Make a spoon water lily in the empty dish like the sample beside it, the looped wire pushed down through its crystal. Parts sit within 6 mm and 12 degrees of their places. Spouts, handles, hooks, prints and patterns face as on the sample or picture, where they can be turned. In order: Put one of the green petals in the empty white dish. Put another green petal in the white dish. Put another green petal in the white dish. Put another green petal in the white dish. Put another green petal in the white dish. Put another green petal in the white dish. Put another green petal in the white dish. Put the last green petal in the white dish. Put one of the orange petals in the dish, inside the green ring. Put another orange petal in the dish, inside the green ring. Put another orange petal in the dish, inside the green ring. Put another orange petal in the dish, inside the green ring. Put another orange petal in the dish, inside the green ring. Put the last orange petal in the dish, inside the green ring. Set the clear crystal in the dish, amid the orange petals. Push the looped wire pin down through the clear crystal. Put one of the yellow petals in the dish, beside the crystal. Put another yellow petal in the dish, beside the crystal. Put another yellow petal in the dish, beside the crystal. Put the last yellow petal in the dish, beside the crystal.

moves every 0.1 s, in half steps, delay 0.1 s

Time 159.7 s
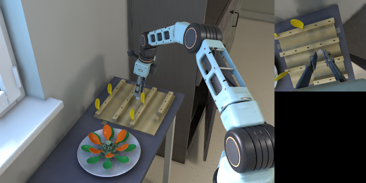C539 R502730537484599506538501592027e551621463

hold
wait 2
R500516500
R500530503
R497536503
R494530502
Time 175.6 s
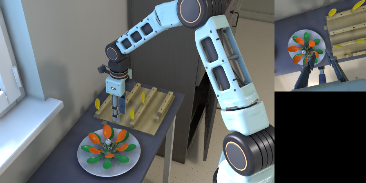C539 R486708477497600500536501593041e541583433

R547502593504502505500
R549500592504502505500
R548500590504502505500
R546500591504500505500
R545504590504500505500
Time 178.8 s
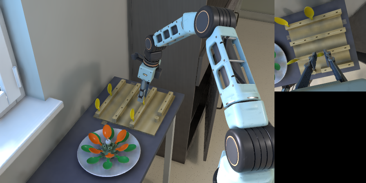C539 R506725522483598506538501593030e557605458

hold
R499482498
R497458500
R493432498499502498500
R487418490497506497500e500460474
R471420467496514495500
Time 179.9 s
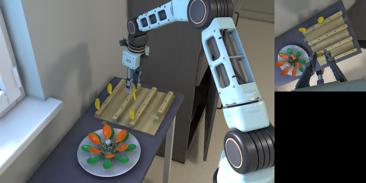C539 R496702508490600503555503583030e548589444

R442500410492534491500
R442502410491534492500
R444502412491534492500
R445504413492534491500
R449520418491530492500
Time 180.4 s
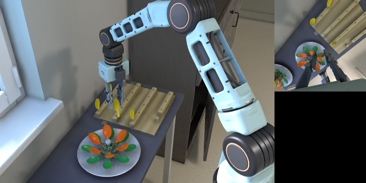C539 R478702481500600495581503559030e534586434

R456538433491526492500
R472548459492516494500
R486546480493506498500e483530517
R499530496494502499500e497520518
R501512502e499510508
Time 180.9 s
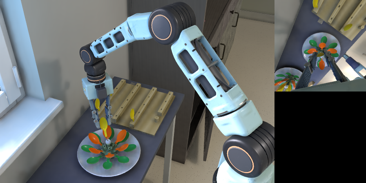C539 R469711466506599488591500542030e524592432

R500504500e501502502
Re501500502
hold
hold
hold
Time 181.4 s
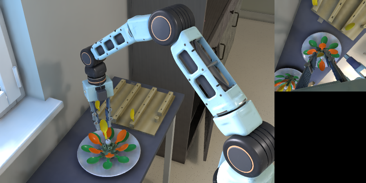C539 R469713466506599487591500542030e524594433

R502506499
R503510497
R502512496499500498500
R502510496
R502510496
R503508497
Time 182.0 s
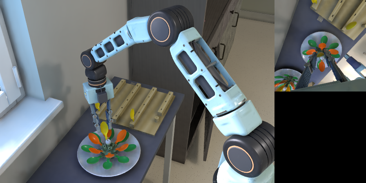C539 R469715465506599486591500542030e523595433

R500510497
R502512496
R503514495
R503512495
R500508497
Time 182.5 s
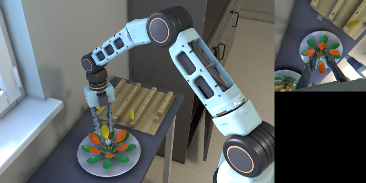C539 R470718464506599486591500542030e523595434

hold
hold
hold
R500502497500500500510
hold
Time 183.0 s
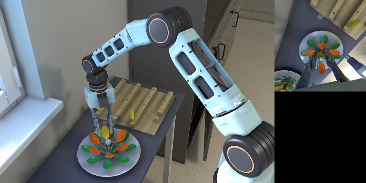C539 R470719464506599486591500542030e522595434

hold
hold
hold
hold
R500480500501500502500
R503460503505498503500
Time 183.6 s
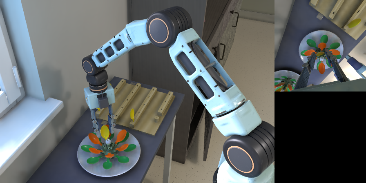C539 R470719464506599486591500542040e522595434

R513450516508490506500
R526452528508482506500
R536466541509474508500
R541484547509468508500
R542496548506466508500
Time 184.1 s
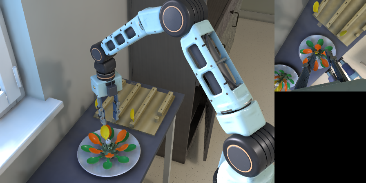C539 R476708471501600494583502556040e530586430

R543500550505466506500
R543502550508466506500
R543500550508464506500
R545500549508466506500
R543502550508466506500
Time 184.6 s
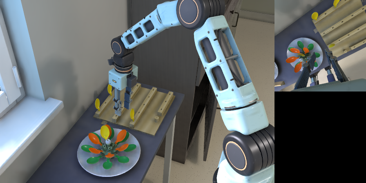C539 R487708483496600500562503578040e541584435

R541514547509468508500
R533528540509472511500
R521538526508482509500
R509540514506492508500
R501530504504498505500
